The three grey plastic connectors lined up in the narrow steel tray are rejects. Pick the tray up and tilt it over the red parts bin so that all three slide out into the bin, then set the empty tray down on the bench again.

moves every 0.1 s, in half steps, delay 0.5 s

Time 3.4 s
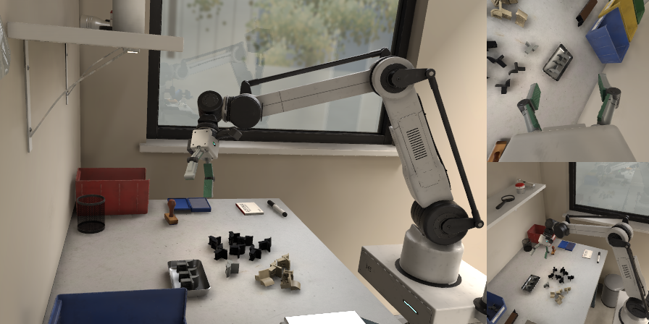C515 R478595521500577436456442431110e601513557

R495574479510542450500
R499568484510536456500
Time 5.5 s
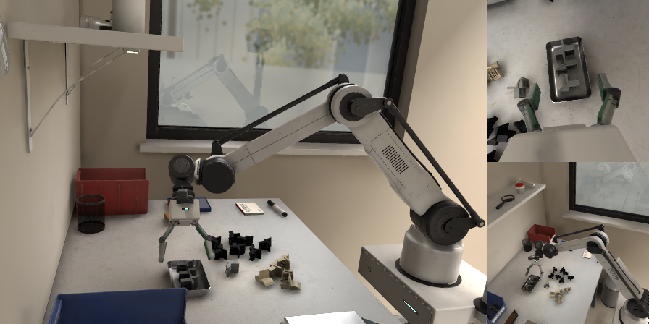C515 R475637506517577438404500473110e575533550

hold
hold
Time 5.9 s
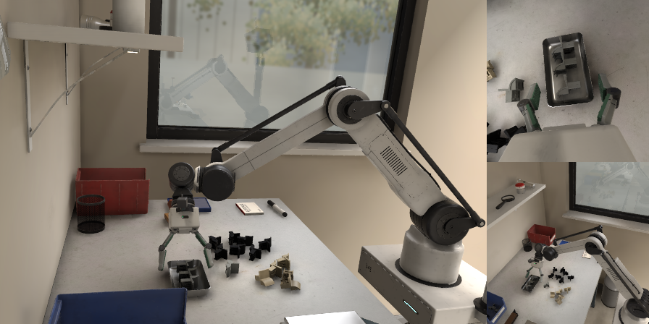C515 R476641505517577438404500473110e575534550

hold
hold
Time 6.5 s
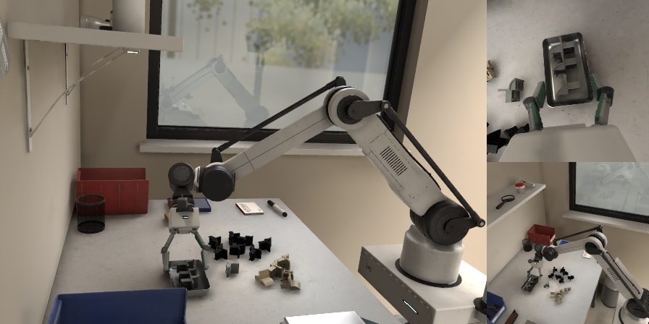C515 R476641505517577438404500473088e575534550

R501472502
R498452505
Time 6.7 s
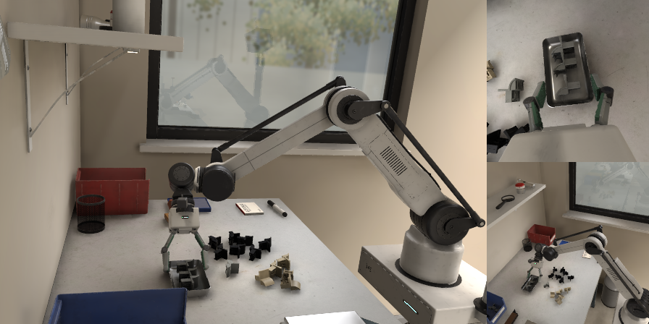C515 R476641505517577438404500473088e575534550

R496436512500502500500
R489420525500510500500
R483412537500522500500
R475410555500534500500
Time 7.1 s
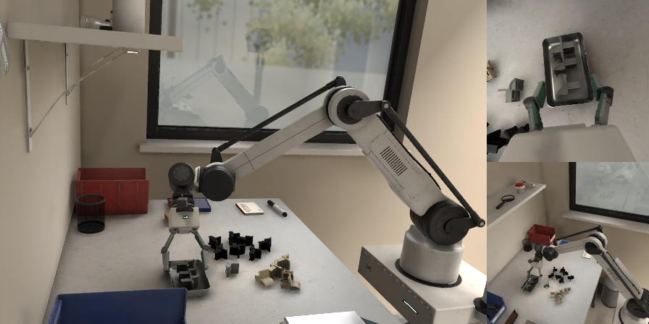C515 R475640505517577438404500473088e575533550

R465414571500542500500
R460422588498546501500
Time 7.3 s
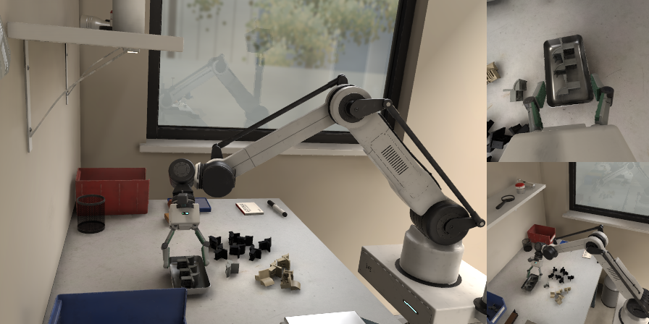C515 R475635505517577438404500473089e577531551

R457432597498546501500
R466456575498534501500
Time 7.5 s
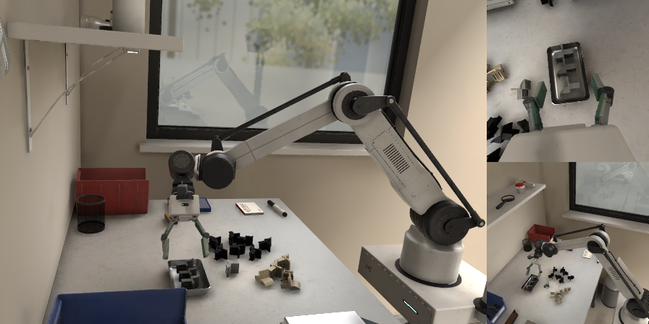C515 R474628507515577438403500476089e580528552

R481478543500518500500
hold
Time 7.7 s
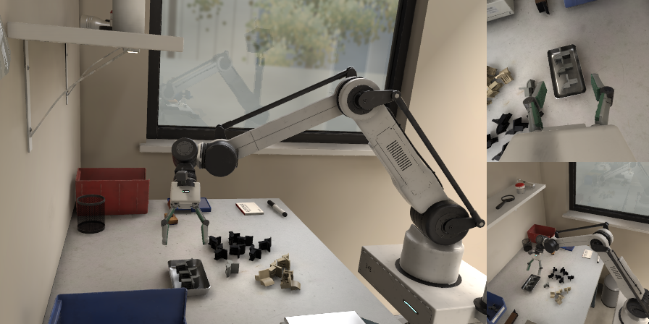C515 R472620512509577437401500486085e584525554

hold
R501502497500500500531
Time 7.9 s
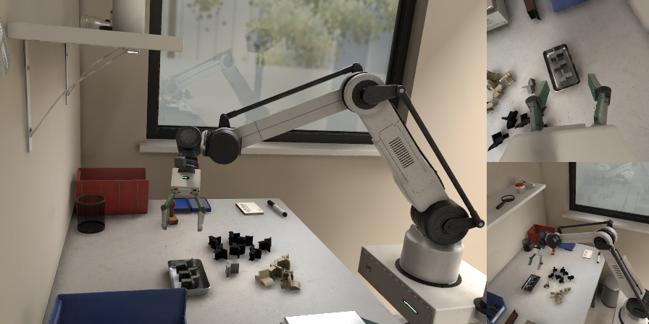C515 R469614520500577436400500500079e588522558

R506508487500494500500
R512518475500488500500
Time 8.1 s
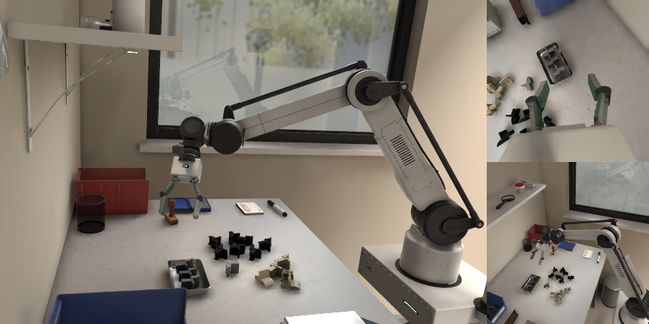C515 R466610527494576436401500510079e589521559

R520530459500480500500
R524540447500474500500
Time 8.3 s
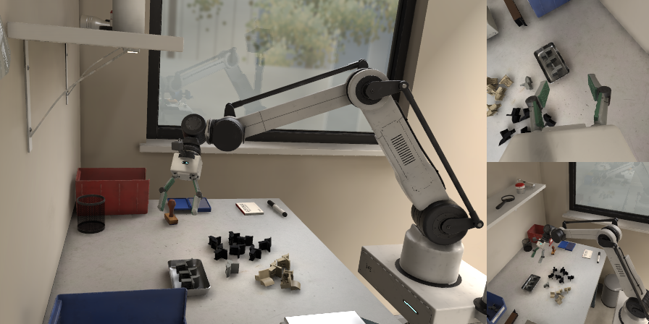C515 R465610527493577436401500511079e589521559

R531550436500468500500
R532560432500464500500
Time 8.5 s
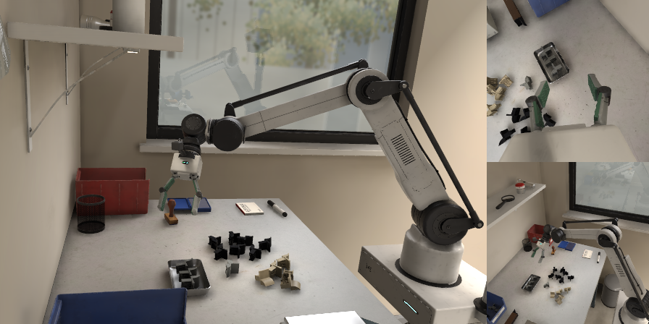C515 R465610527493577436401500511082e589521559

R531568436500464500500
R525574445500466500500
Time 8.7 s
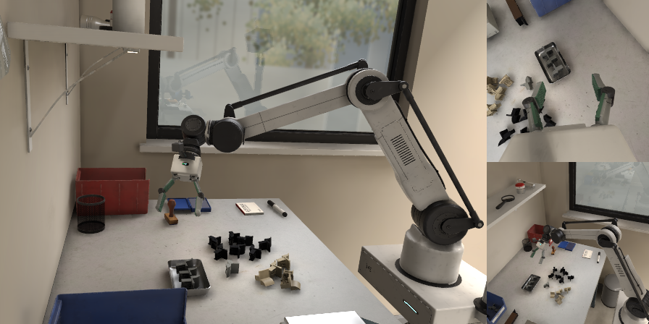C515 R466611525495577436400500507105e588522558

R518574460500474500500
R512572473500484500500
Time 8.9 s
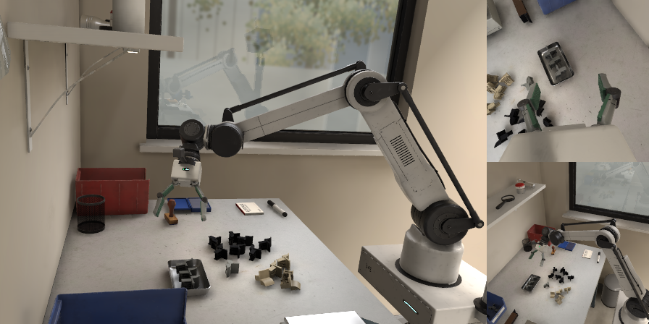C515 R469615520500577436400500499110e586523556

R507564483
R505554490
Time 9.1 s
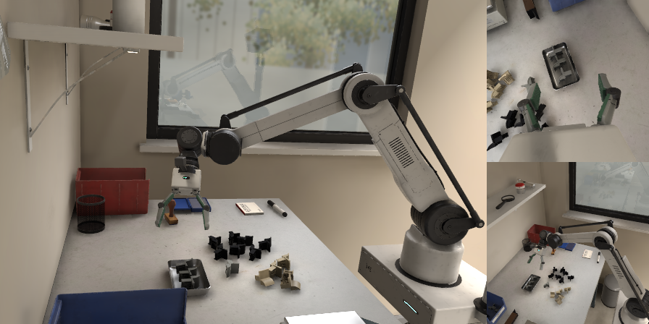C515 R472620514507577436401500489110e583526554

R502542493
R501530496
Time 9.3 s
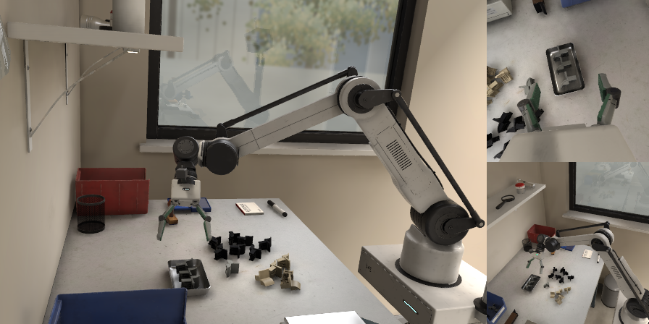C515 R474627510513577437402500479110e579529552

R499518498
hold
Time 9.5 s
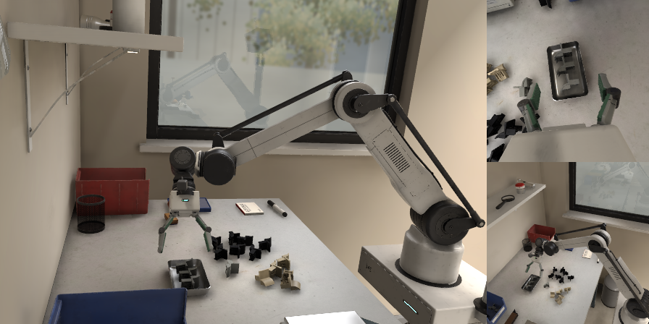C515 R475633507516577438403500475110e577531551

hold
R500500500500498500469
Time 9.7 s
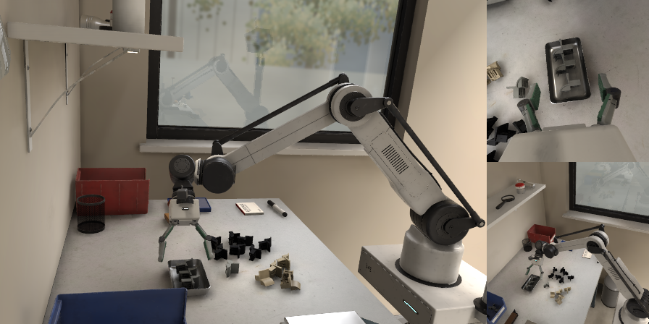C515 R475637507516576438403500474110e575533551

hold
hold
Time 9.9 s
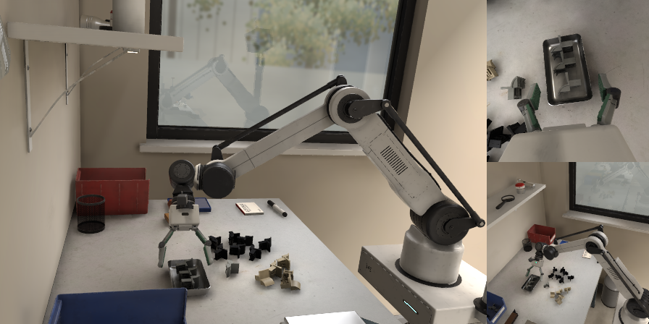C515 R475640506516576438403500474110e575534551

hold
hold
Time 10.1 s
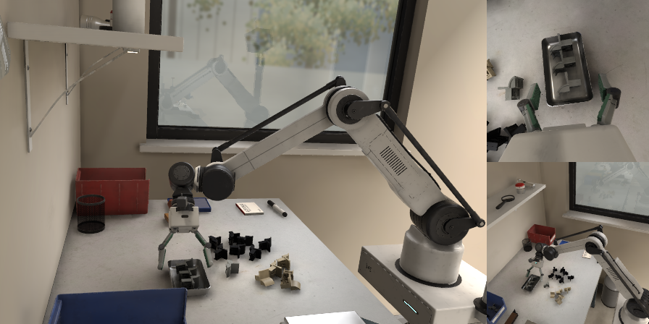C515 R475641506516577438403500474110e575534551

hold
hold
